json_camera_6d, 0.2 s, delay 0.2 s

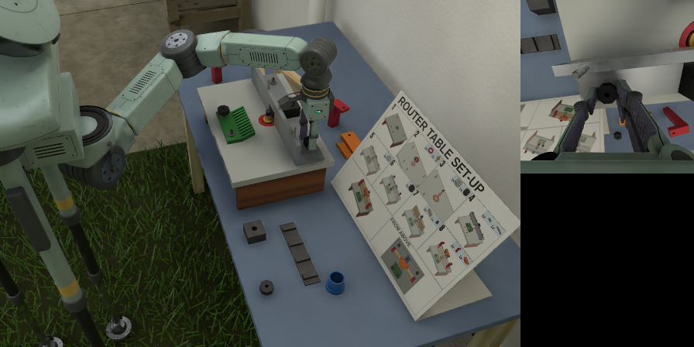R 130 -91 1309, -1 70 71, -18 -70 69, 32. Base. Camera 1030, 1 -70 -71
{"arm": {"position": [0.130, -0.091, 1.309], "rotation": [-0.983, 0.127, -0.135, -0.185, -0.698, 0.691], "gripper": 0.032}, "base": [0.000, 0.000, 0.000]}

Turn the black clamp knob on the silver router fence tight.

{"arm": {"position": [0.130, -0.091, 1.309], "rotation": [-0.950, -0.226, 0.215, 0.312, -0.673, 0.670], "gripper": 0.042}, "base": [0.000, 0.000, 0.000]}
